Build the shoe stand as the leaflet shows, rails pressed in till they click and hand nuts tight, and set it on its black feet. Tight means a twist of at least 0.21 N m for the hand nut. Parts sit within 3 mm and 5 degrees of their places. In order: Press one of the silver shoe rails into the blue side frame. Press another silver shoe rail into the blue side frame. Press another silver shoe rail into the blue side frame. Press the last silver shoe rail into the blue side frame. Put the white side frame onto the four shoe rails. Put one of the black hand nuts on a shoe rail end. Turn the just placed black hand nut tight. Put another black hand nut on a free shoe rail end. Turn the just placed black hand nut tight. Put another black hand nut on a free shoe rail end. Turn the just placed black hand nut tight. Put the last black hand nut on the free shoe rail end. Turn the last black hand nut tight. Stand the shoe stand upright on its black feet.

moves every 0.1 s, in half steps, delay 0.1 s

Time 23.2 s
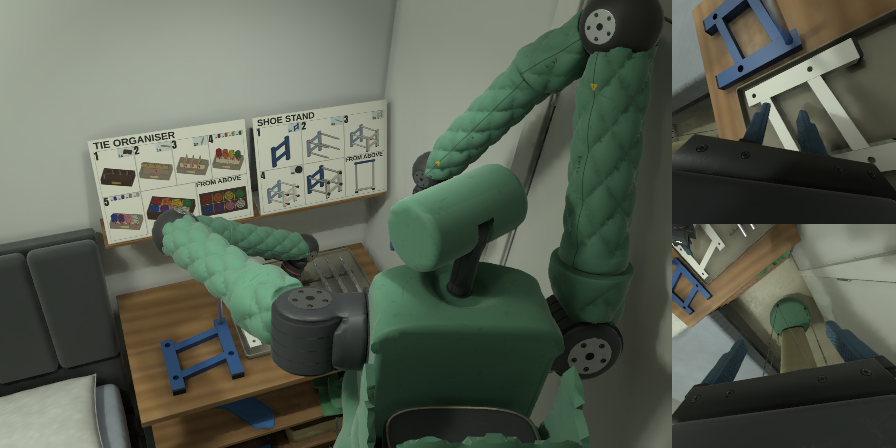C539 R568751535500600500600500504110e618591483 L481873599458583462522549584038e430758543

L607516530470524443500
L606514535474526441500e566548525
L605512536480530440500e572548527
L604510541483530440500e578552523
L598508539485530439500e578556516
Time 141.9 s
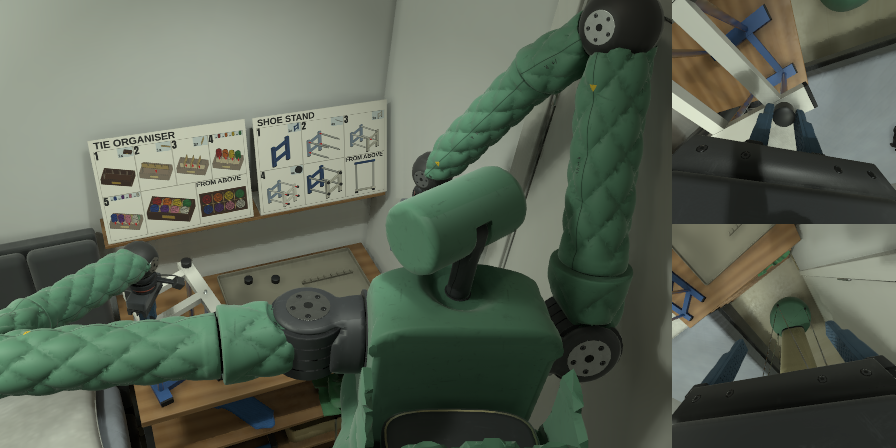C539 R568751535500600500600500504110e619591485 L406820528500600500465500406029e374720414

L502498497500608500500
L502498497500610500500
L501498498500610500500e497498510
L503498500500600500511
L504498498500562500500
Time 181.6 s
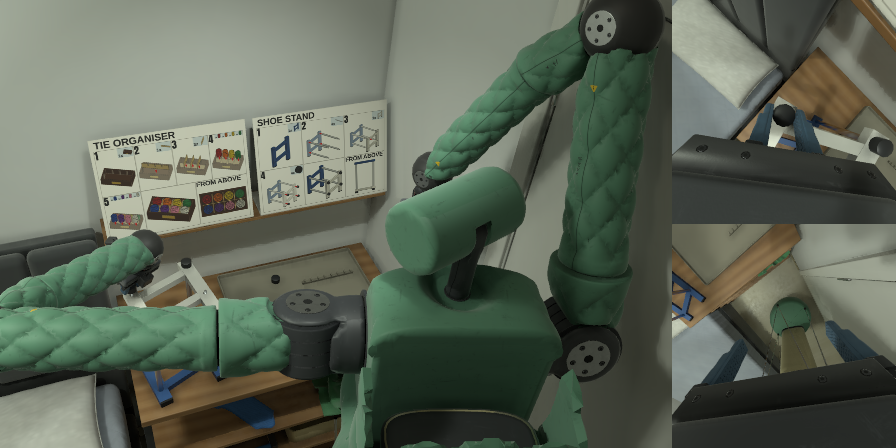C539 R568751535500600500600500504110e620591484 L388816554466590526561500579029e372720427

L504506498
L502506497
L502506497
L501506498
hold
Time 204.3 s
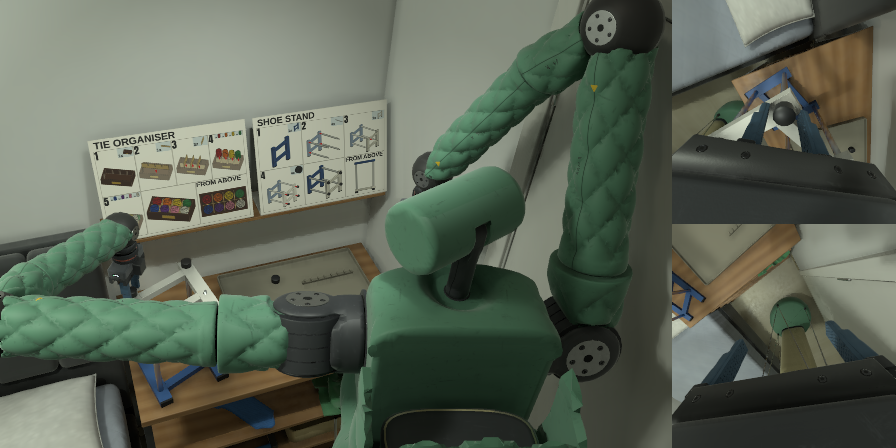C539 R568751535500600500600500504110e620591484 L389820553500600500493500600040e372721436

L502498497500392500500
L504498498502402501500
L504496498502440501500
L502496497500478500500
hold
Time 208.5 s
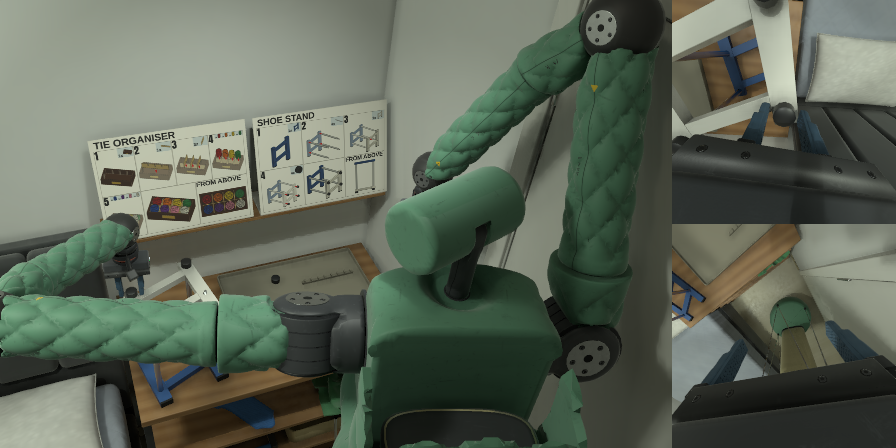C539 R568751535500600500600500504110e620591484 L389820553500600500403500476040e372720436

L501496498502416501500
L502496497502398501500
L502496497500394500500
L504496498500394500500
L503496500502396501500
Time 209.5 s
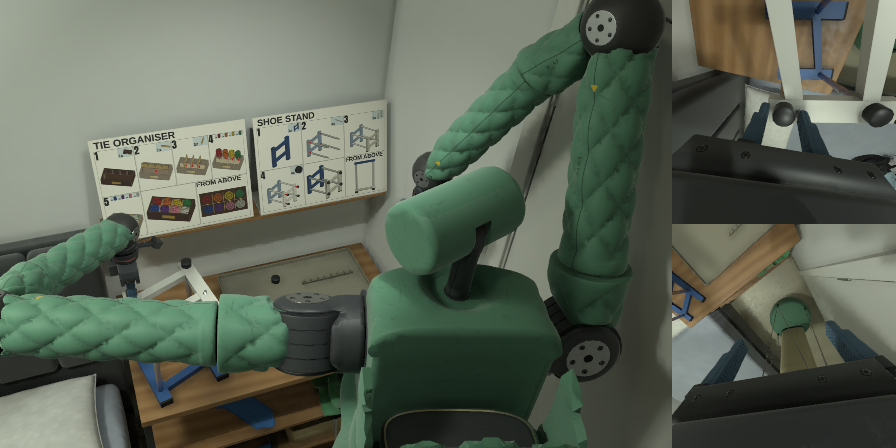C539 R568751535500600500600500504110e620591484 L389820553499600500555500417040e372720436

L502496497500396500500
L502496497502394501500
L504496498502394501500
L504496498500396500500
L502496497500396500500
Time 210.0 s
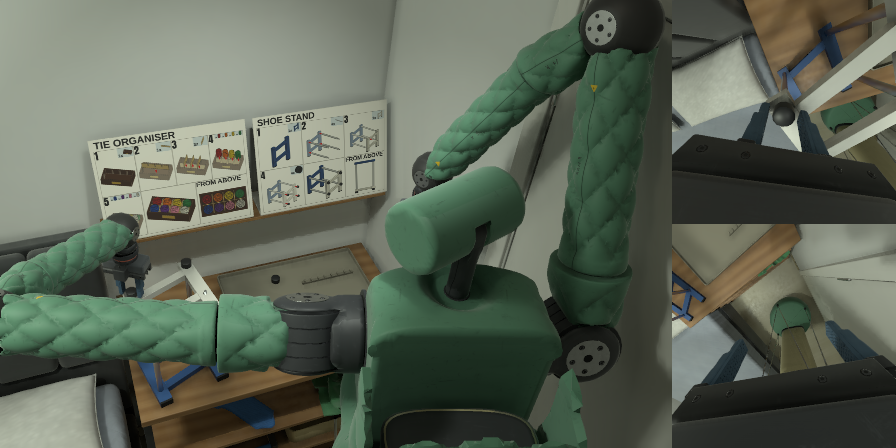C539 R568751535500600500600500504110e620591484 L389820553499600499600501501040e372720436

L501496498500394500500
L503496500500396500500e500512510
L504496498502394501500
L502496497502396501500
L502494497500396500500
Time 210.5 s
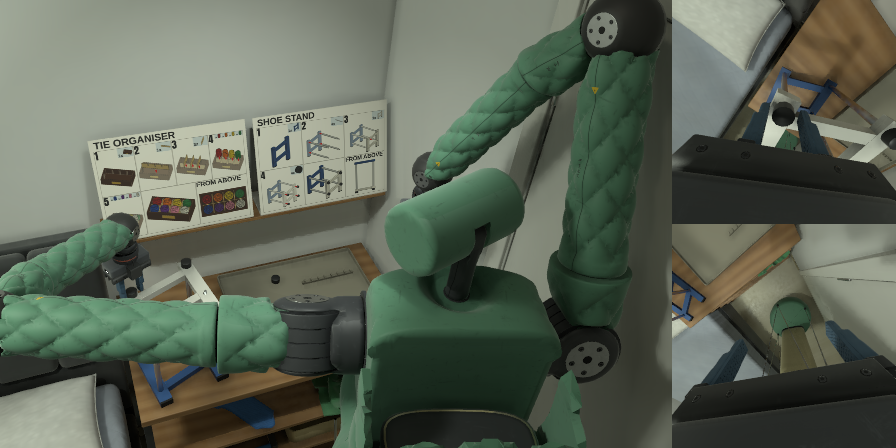C539 R568751535500600500600500504110e621592484 L389820553500600500553501585040e372720436

L502496497500394500500
L503496500502394501500
L503496500502402501500
L502496497500438500500
hold
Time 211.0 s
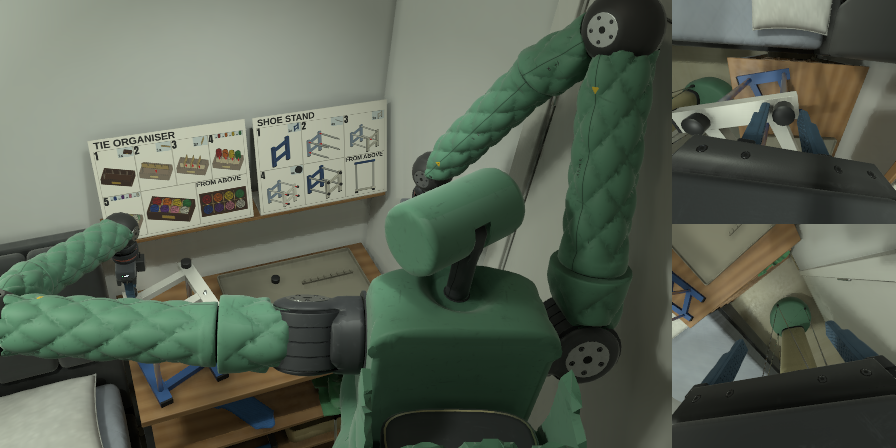C539 R568751535500600500600500504110e621592484 L389820553500600499471500596040e372720436

hold
L504496498502500501460
hold
L501498498500500500500
hold
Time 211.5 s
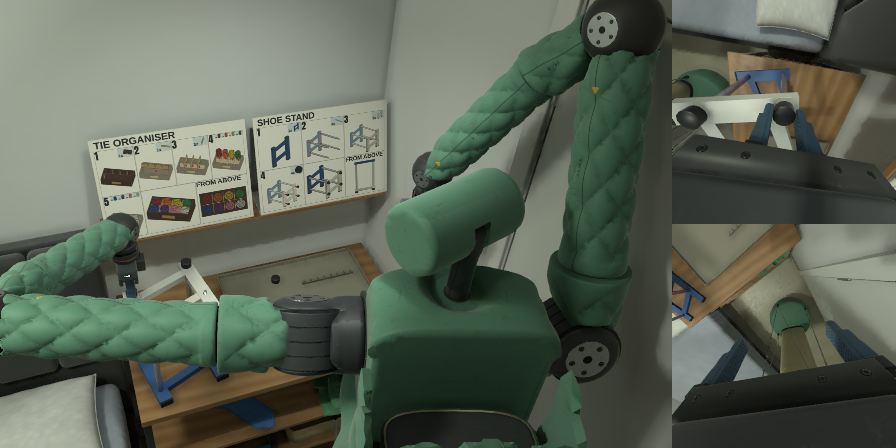C539 R568751535500600500600500504110e621592484 L389820553500600500469500595029e372720436

hold
hold
L502498497500546500500
L502498497500590500500
L502498497498606499500
L501498498498604499500
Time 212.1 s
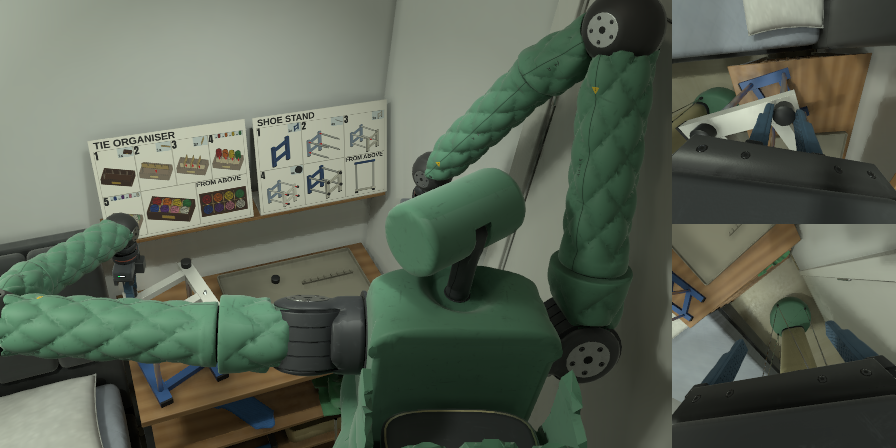C539 R568751535500600500600500504110e620592484 L389820553500600500512500599029e372720436

L501498498498606499500
L501500498500606500500
L504500498500608500500
L504500498500608500500
L503500500500604500500
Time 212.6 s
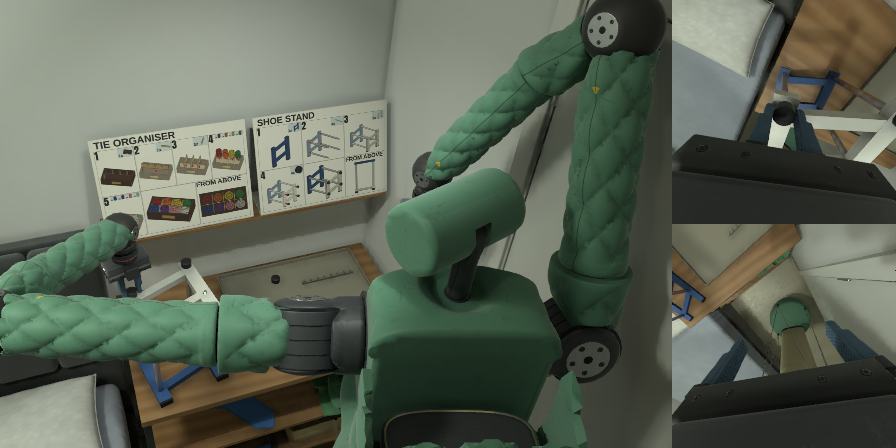C539 R568751535500600500600500504110e620592484 L389820553500600500590500543029e372719436

L504500498500606500500
L504500498500606500500
L504500498500606500500
L504502498500606500500
L504502498500606500500
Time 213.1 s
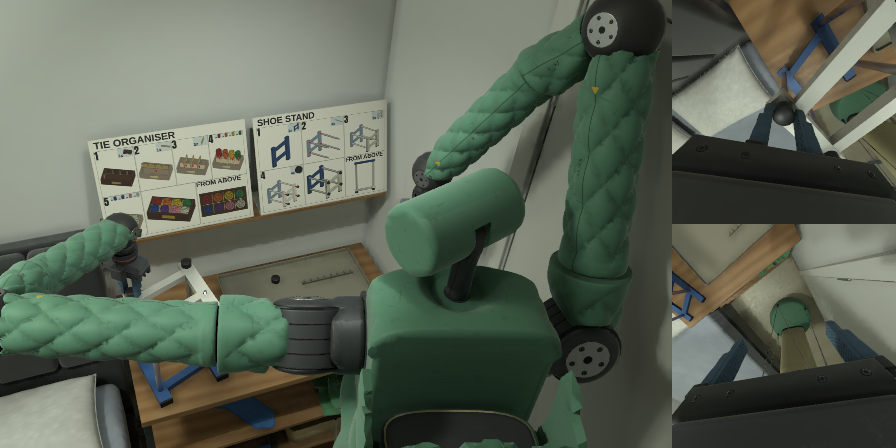C539 R568751535500600500600500504110e620592484 L388820553500600500584500446029e372719436

L504502498500606500500
L504502498498604499500
L504502498498596499500
L504502498500586500500
L505502496500574500500
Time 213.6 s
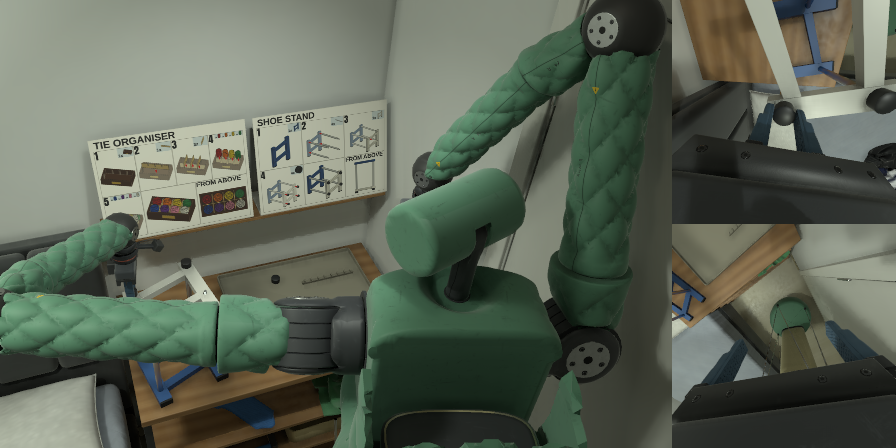C539 R568751535500600500600500504110e620592484 L388820553500600500505500400029e372719436

L505504496500562500500
L505504496500554500500
L505504496500546500500
L505504496500536500500
L505504496500528500500
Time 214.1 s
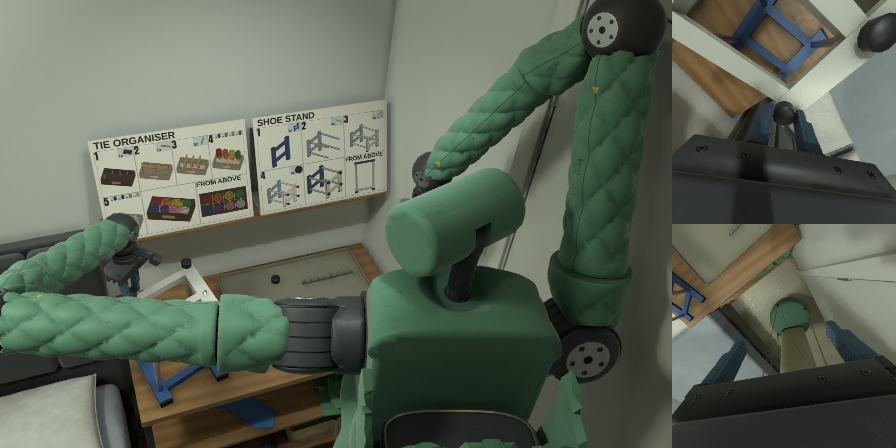C539 R568751535500600500600500504110e620592484 L388820553499600500454500411029e372719436

L505504496500524500500
L505504496500520500500
hold
hold
L505504496500510500500
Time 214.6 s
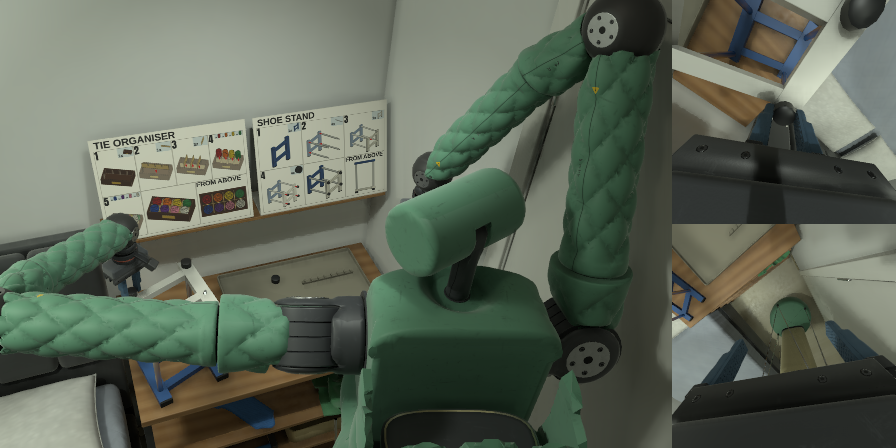C539 R568751535500600500600500504110e620592484 L388820553499600500440500420029e372719436

L505504496498520499500
L505504496498522499500
L505504496500522500500
L505502496500522500500
L505502496500522500500
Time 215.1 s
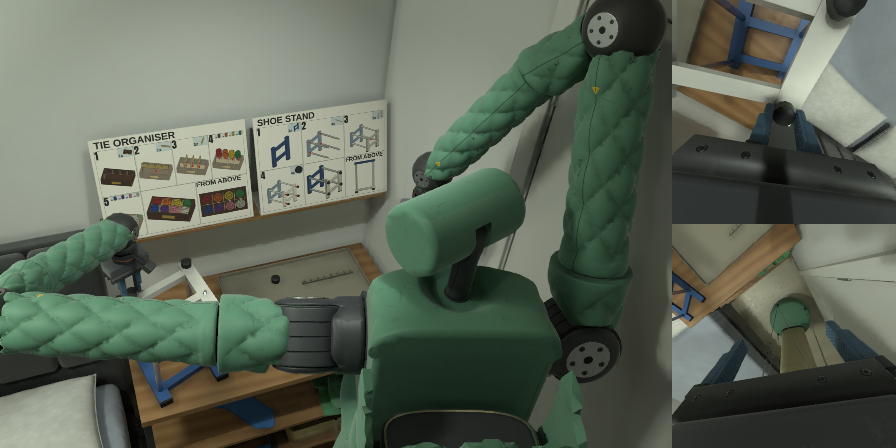C539 R568751535500600500600500504110e620592484 L388820553499600500427500431029e372719436

L505502496498514499500
hold
L504502498500502500500
hold
hold
L504502498500506500500
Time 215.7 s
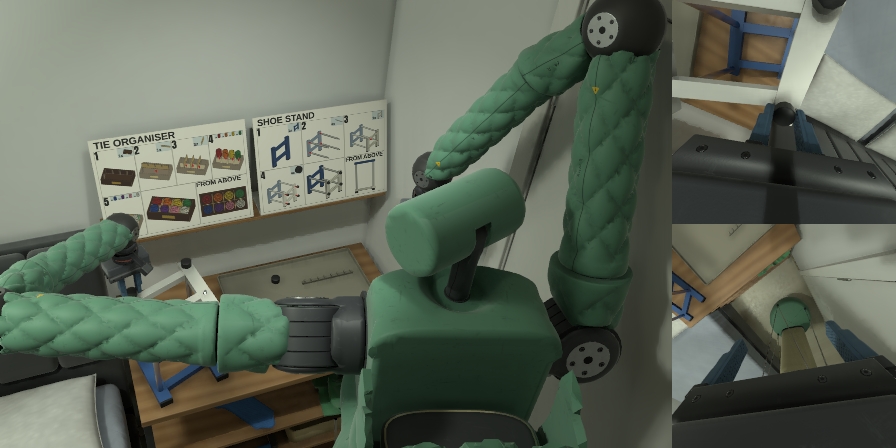C539 R568751535500600500600500504110e620592484 L389821553499600500422499438029e372719437

L504502498500510500500
L504502498500508500500
hold
hold
L504502498500512500500
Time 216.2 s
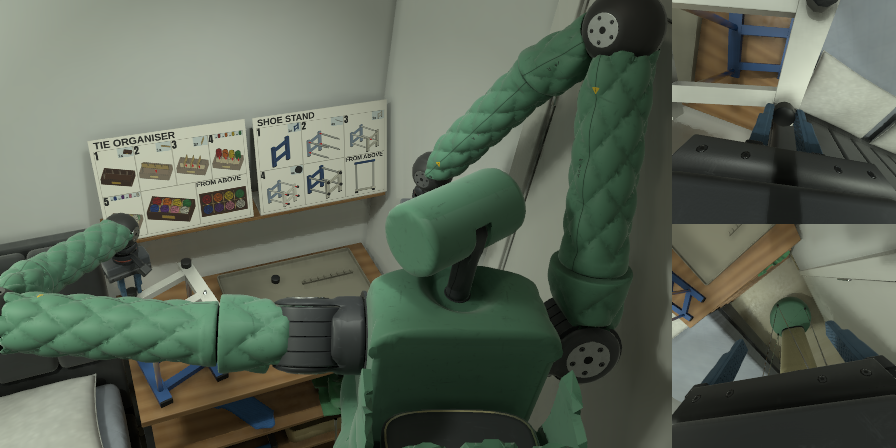C539 R568751535500600500600500504110e620592484 L389821553499600500419499441029e372719437

L504502498500520500500
hold
L504502498500504500500
hold
hold
L502496497500500500500
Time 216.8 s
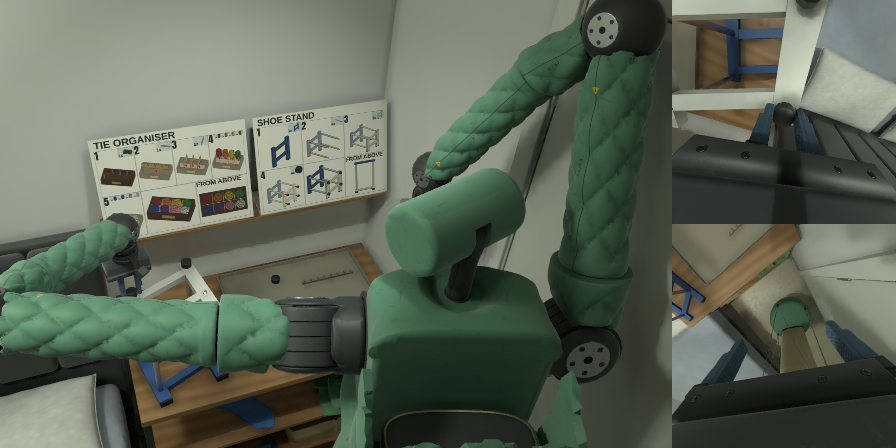C539 R568751535500600500600500504110e620592484 L389821553499600500414499449029e372719437

hold
hold
hold
L504496498500500500511
hold
hold
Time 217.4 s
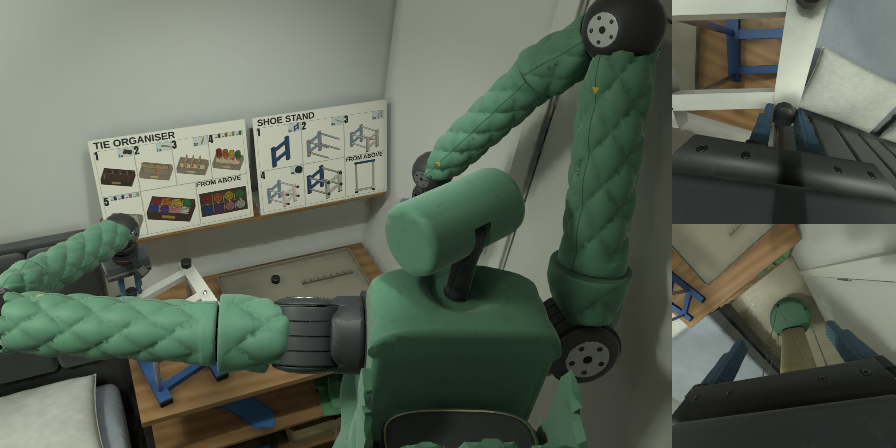C539 R568751535500600500600500504110e621592484 L389821553499600500414499449040e372719436

L501496498
hold
L504492498
L504484498
L502466497
L504452498500488500500
L511452498503464500500
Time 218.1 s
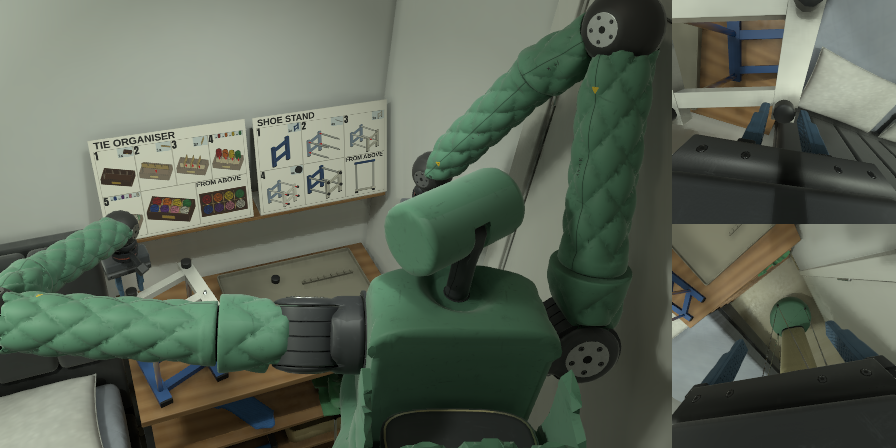C539 R568751535500600500600500504110e621592484 L389816553499600500415499448040e372717435

L517456498506440499500
L524462498510426497500
L530468500511420496500
L533472500509416494500
L534476501509414492500
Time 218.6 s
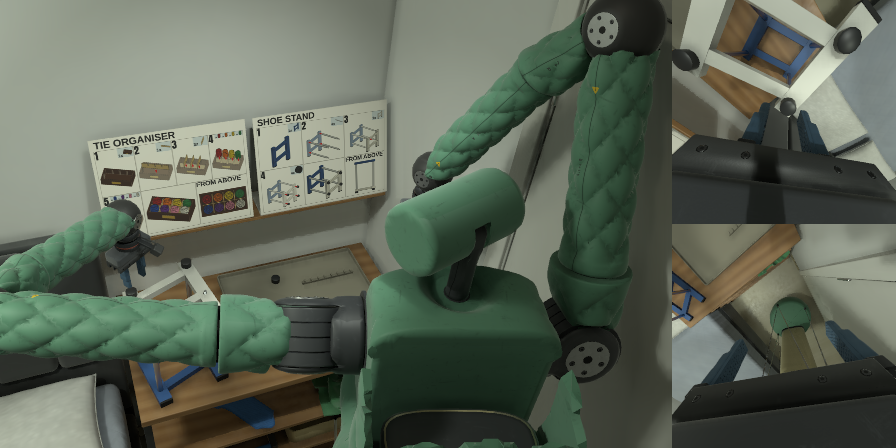C539 R568751535500600500600500504110e621592484 L394806553500600507462506408040e372712431

L536480502508416489500
L540482503510414487500
L540484503508414486500
L540486503508416486500
L542488504508418483500
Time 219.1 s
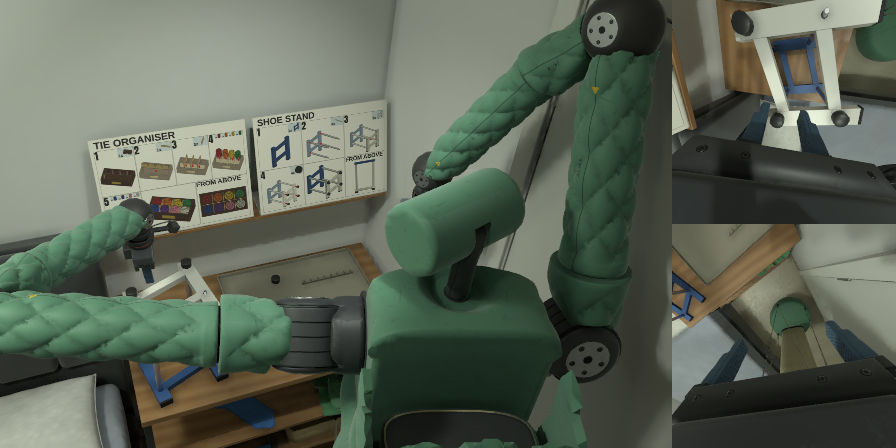C539 R568751535500600500600500504110e620592484 L404802555502599515541513410040e373710429

L544488505509416482503e500514507
L544490505506418482500
L544494508506420479500
L546498509506420479500
L549498512506420479500
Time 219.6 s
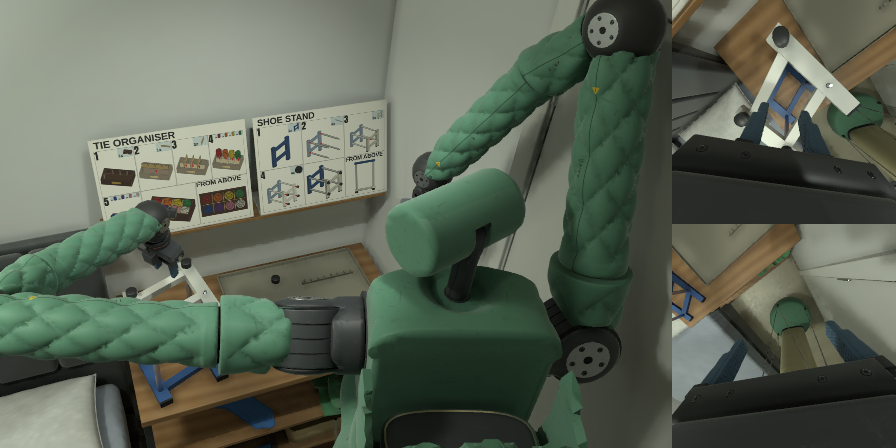C539 R568751535500600500600500504110e620592484 L415801557504597524594505467043e372712430

L549500514506422479500
L554504518505420476500
L559510522505422476500
L561516525504426478500
L569524534503428480500
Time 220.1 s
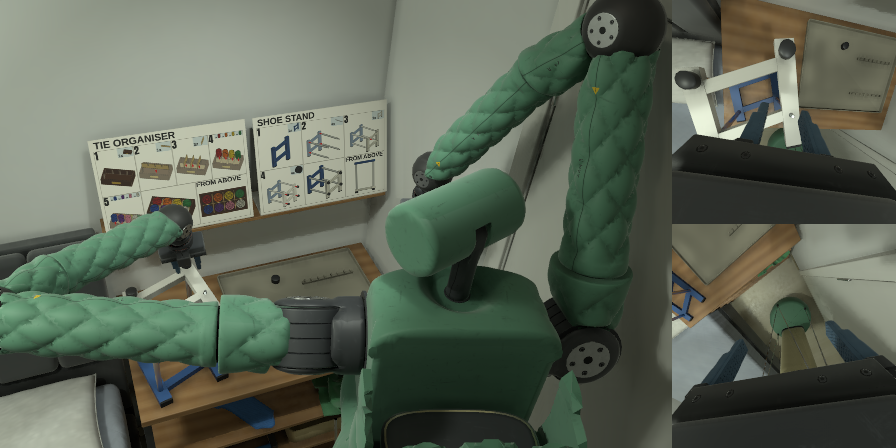C539 R568751535500600500600500504110e620592484 L429803562503595531591484539043e372720438

L575534546502440484500
L580550560500464493500
L580562570497488500500e523598617
L575572576495500506500
L567576580493506510500
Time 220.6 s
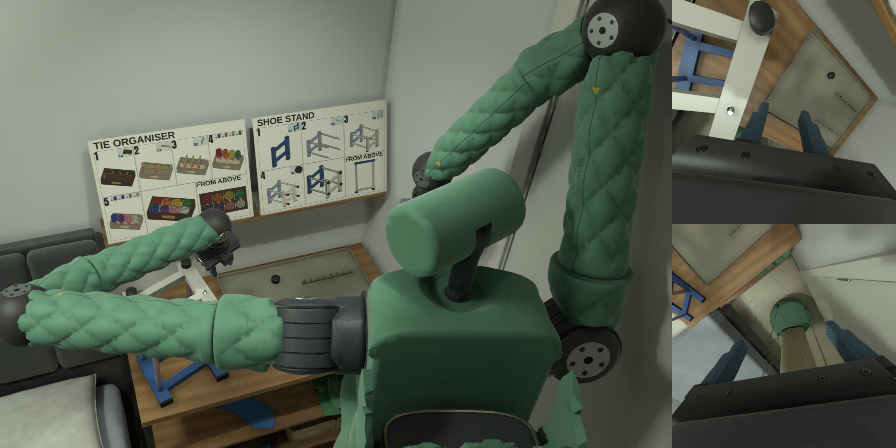C539 R568751535500600500600500504110e620592484 L449817578499595531570478568043e377744466

L559580579492508511500
L551582578493508512500
L546584579494508511500
L540584580494506508500e565566596
L535586584494506508500
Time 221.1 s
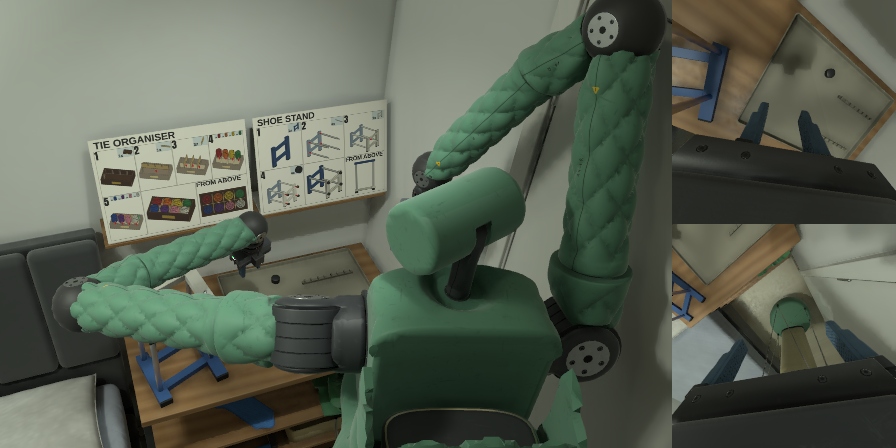C539 R568751535500600500600500504110e620592483 L464841601492597524576490565043e392766494

L531586586496506509500
L531590583497506508500
L528590586498504506500
L525588584498504506500e587548577
L523582577e586542572
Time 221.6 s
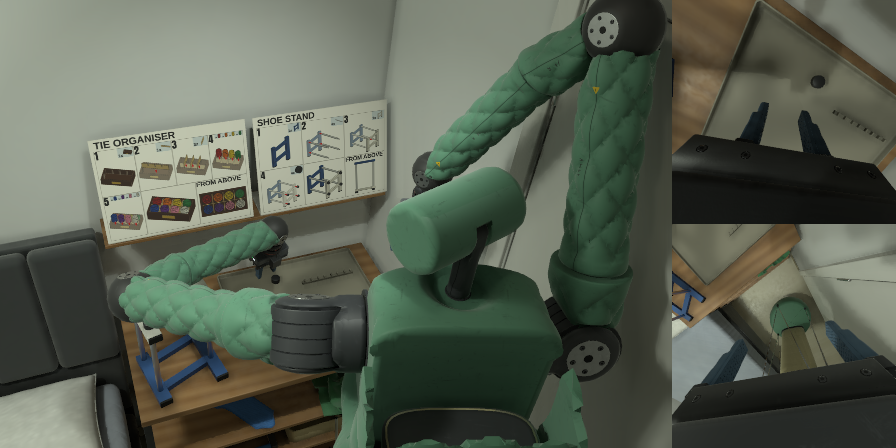C539 R568751535500600500600500504110e620592483 L473865625487597519579498562043e413781515

L521574573500502503500e587540565
L515562561e578536553
L511546548e565528543
L506532532
L501516516
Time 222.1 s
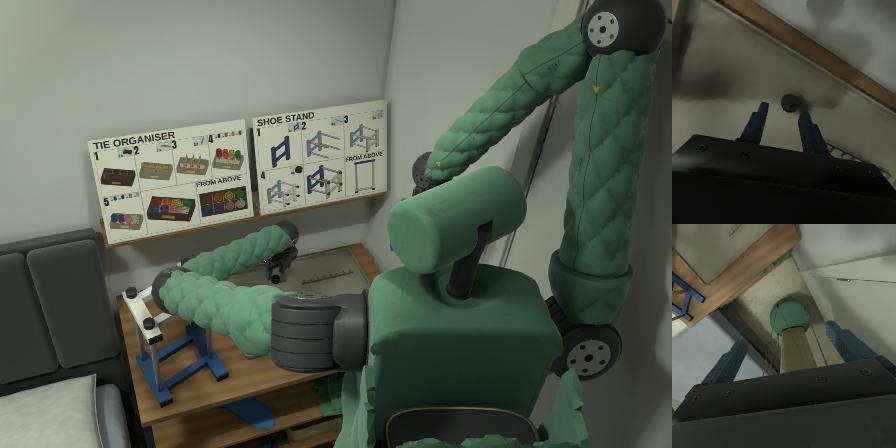C539 R568751535500600500600500504110e620592482 L478884642485597518579500561043e430788527

L499504504
hold
hold
hold
L503498500
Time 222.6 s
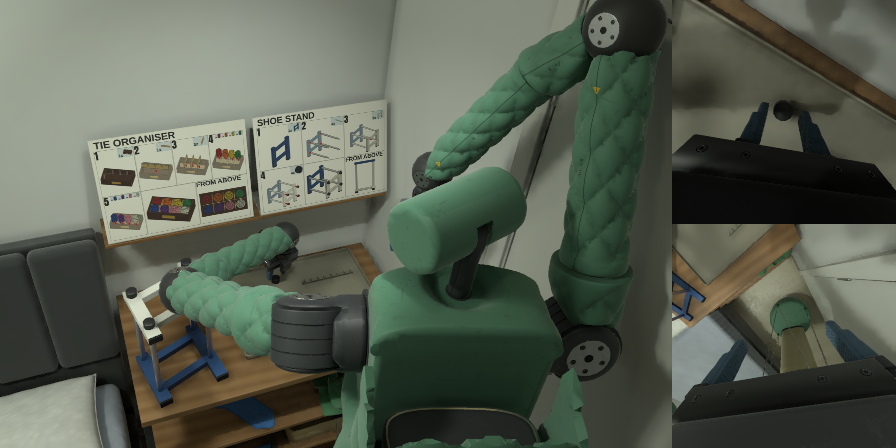C539 R568751535500600500600500504110e620592482 L477885644486597519579500561043e430789527

Le512490517
Le508472526
L501494498499500502500e507464530
Le507464530
Le509462532
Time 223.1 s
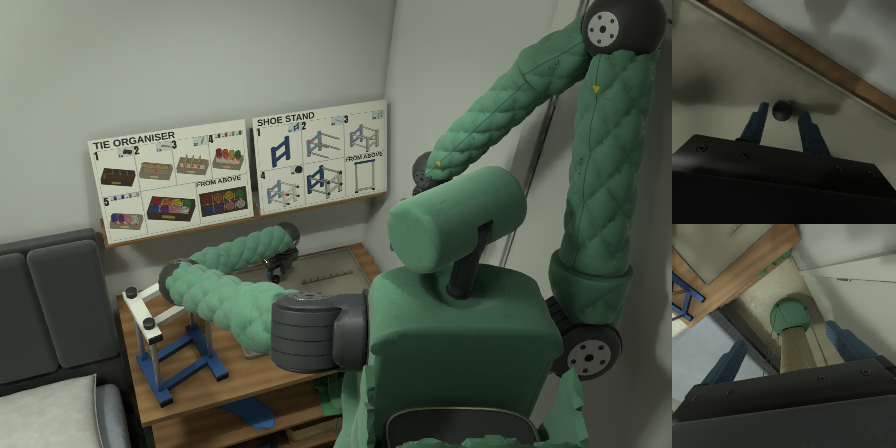C539 R568751535500600500600500504110e620592483 L478886644485597519580501561043e430781532

Le511470526
hold
L501496496
hold
hold
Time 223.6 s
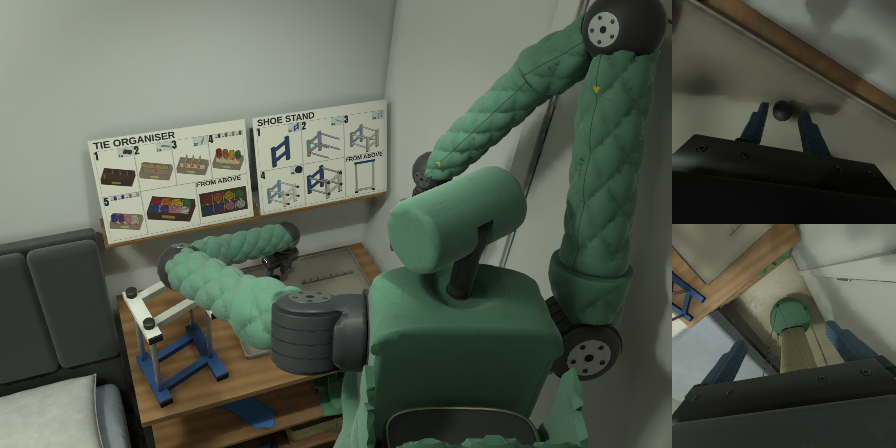C539 R568751535500600500600500504110e620592483 L477885644485597519579501561043e429776534

hold
L501508498
L501520498503500500500
L501522498
L501518498
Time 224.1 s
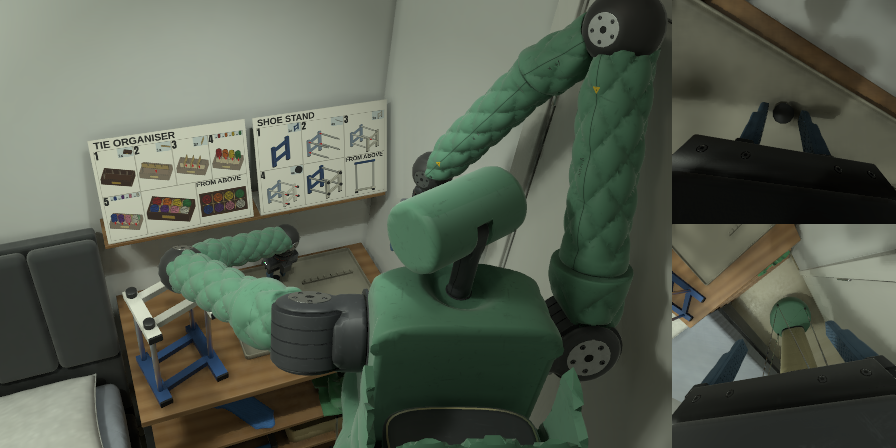C539 R568751535500600500600500504110e620592483 L477889644485597519580500561043e430779534

L502508497
L502500497
hold
L504496498500502500460
L504494498500500500460
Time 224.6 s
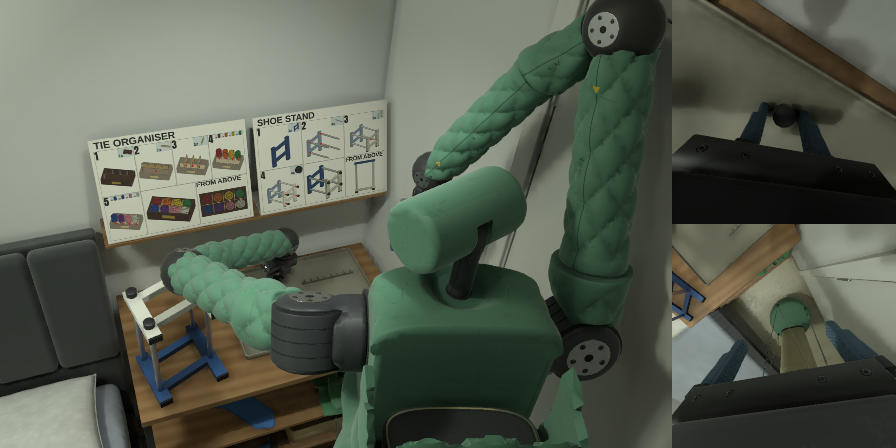C539 R568751535500600500600500504110e620592483 L477891644485597520580500560043e431780534

L501494498500500500460
L501496498500500500471
hold
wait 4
L501490498
L502484497e509494512
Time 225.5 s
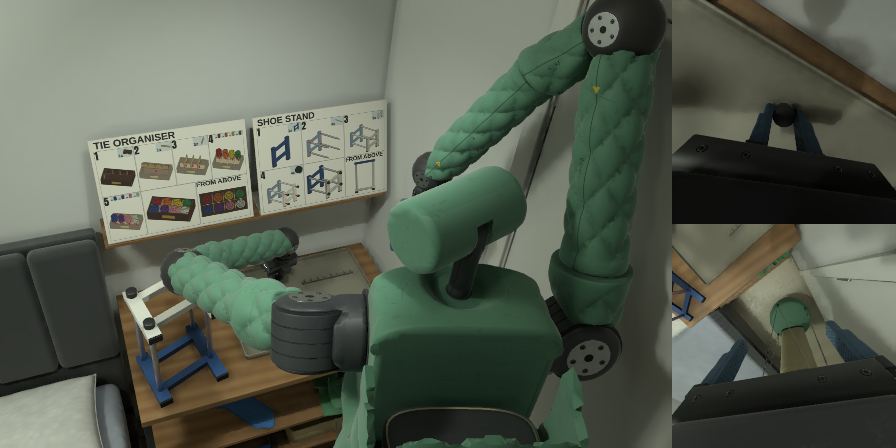C539 R568751535500600500600500504110e620592483 L477891644485597519580500560029e431779534

L500472490
L497460478502500501500
L491448456502498504500
L486440435504498505500
L478432419505498506500
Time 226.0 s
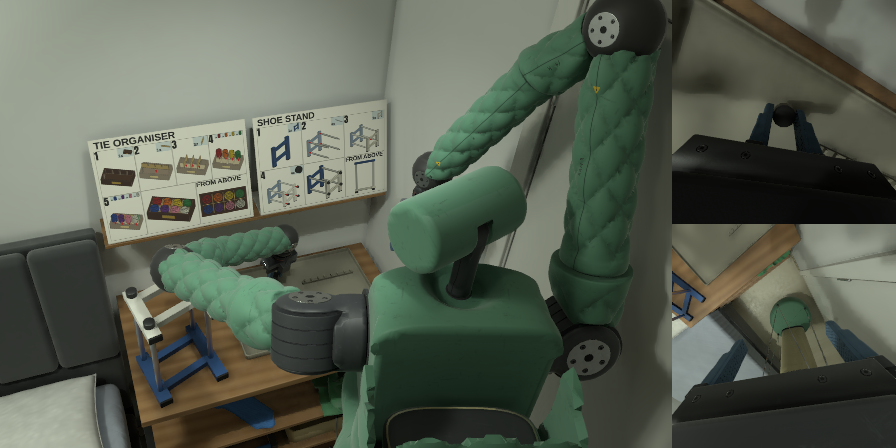C539 R568751535500600500600500504110e620592482 L476881638483596521579500561029e420773528

L474428411505496506500e434462451
L471424408504496505500e436456449
L468420409502496504500e436458442
L465420409501498506500e438460439
L463416410501498506500e441456436
